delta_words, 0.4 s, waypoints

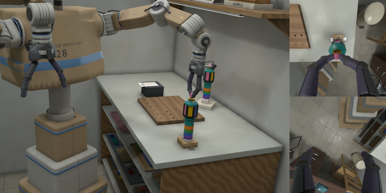R -310 347 1017, 0 100 0, 66 0 75, 126, tips 0 -74 146, 0 74 147. L 228 454 1337, -5 100 2, 32 3 -95, 9, tips 0 10 145, 0 -15 145. Base. Camera 701, 2 34 94, 100 -5 0

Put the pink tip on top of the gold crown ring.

R right 0 tipaway 0 L left 1 down 12 tipaway 0 close 9t500467477i500551457 B500500500
